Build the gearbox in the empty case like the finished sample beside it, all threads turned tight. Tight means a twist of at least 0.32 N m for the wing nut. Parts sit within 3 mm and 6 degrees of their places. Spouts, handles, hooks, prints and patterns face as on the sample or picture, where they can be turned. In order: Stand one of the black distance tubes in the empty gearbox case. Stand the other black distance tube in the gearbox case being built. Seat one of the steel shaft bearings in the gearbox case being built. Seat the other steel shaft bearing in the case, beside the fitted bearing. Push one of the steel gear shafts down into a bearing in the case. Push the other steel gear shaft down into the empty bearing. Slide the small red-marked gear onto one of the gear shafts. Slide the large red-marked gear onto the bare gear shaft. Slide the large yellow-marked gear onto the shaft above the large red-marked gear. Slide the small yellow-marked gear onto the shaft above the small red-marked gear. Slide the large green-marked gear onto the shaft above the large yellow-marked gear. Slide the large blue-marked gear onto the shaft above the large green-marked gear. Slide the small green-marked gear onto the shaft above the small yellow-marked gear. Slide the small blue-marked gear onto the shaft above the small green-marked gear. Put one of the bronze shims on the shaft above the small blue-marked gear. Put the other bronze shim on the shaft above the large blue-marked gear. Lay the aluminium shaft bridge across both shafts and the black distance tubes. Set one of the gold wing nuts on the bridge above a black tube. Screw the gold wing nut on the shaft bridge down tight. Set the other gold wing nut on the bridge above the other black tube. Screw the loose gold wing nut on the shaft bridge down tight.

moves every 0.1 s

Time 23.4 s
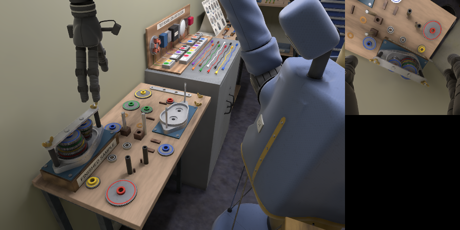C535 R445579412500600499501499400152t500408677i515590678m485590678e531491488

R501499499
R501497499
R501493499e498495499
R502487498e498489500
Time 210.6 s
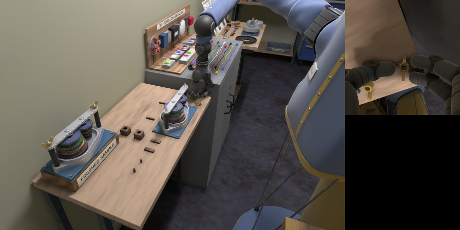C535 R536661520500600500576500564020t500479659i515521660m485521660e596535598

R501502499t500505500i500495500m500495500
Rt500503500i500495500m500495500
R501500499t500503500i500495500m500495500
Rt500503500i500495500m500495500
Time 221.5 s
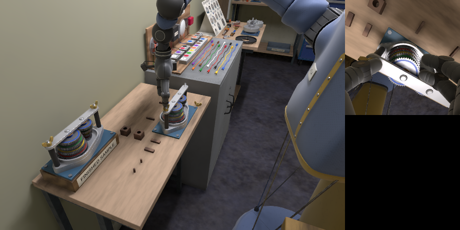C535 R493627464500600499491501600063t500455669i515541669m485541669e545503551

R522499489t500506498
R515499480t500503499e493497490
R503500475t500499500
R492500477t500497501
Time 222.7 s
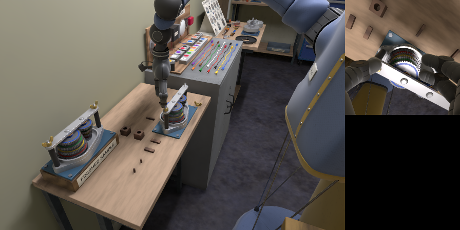C535 R491627464500600499490501600066t500453669i515541669m485541669e544502549

R524499499t500506499
R522499489t500506499
R514500480
R504500476t500499500
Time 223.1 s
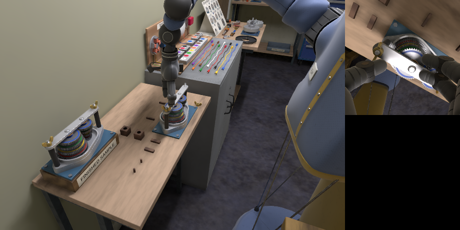C535 R498627459500600499490501600056t500463667i515541669m485541669e545502549

R492500478t500497501
R484500483t500495501
R480500493t500493502e492501490
R480499501t500496499i500496494m500496494
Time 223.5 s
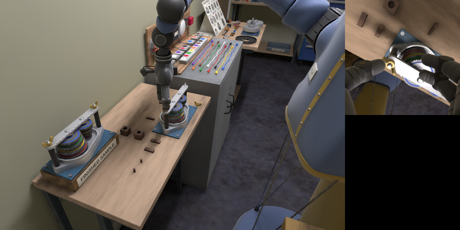C535 R491627455500600500490500599060t500458667i515540669m485540669e540502543

R492499497t500500499i500488491m500488491
R505499488t500502499i500488492m500488492
R513499482i500496498m500496498
R514498482t500505497i500501498m500501498
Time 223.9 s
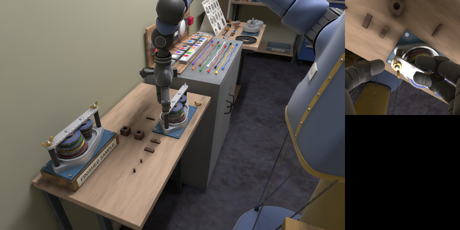C535 R493628450500600500490500599048t500459666i515530661m485530661e538502540

R509498489t500503495i500496499m500496499
R503499496t500510493
Rt500503498i500499500m500500501
Rt500501499i500499500m500499500
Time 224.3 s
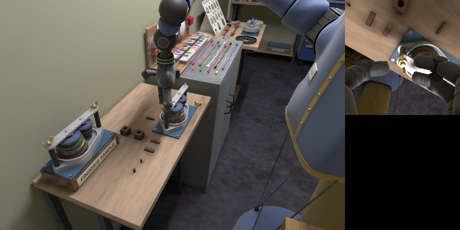C535 R494628449500600500490500599038t500467660i515527660m485528660e537502539

Rt500500499i500498500m500498500
R501499498500499500500t500507498i500495500m500495500
R501500498500497500500t500509499
R501502499500494500500t500506499
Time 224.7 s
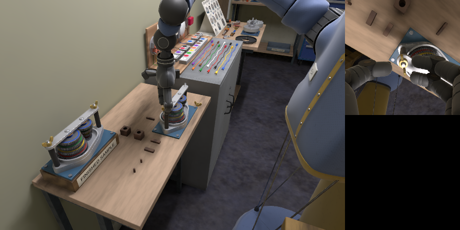C535 R494628449500600500487500599028t500473659i515523660m485523660e537502539

R501504499500490500500t500504500
R501505499500488500500t500500499i500499500m500498500
R501506499501488500500t500505497i500495498m500494498
R501505499501490500500t500501499i500498499m500498499
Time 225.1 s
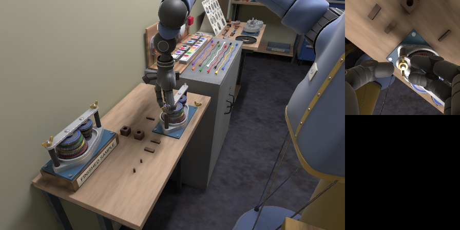C535 R494631449500600500470500596021t500477657i515520659m485520659e536503539

R501503498500493500500t500500502i500502501m500502501
R501500499500496501500t500499502m500503501
Ri500502501e501499501
R501499499500500500500
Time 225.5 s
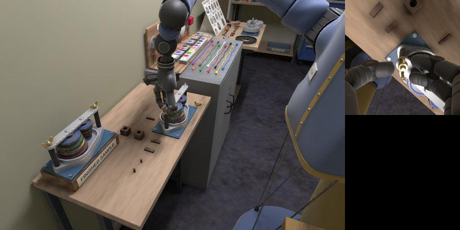C535 R494631449500600500466500594024t500476659i515522660m485522660e536503538

Rt500502500i500499500m500499500
Rt500506500i500495500m500495500
hold
Rt500504500i500495500m500495500
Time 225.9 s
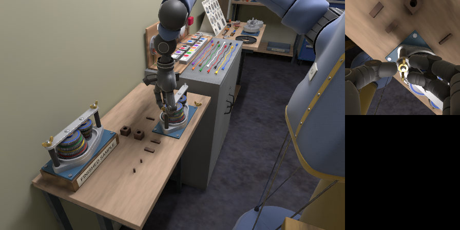C535 R494631449500600500466500594015t500481659i515518660m485518660e536503538

Rt500503500i500495500m500495500
Rt500503500i500495500m500495500
Rt500503500i500495500m500495500
Rt500499500i500495500m500495500
Rt500500499i500499500m500499500
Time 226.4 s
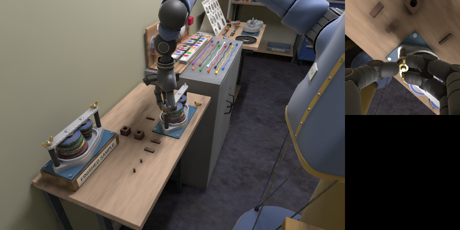C535 R494631449500600500466500594007t500483659i515513660m485513661e536503538

Rt500507496i500495497m500495497
Rt500515491i500490493m500490493
Rt500518488i500486491m500486491
Rt500516490
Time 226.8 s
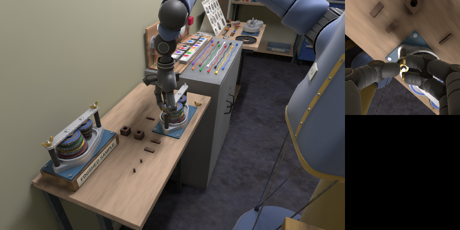C535 R494632449500600500466500594004t500485658i515512659m485512659e536503538

R500498499500512500500t500517490i500485492m500485492
R500498499500532500500
R500498499501545500500e497510504
R500499499501548500500t500517489
